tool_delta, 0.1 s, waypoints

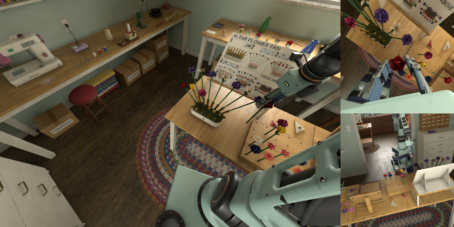R 410 410 339, 4 97 22, 97 -9 23, 51. Base. Camera 787, 0 82 57, 100 0 0

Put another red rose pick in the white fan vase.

R556448514498503494491 B500500500
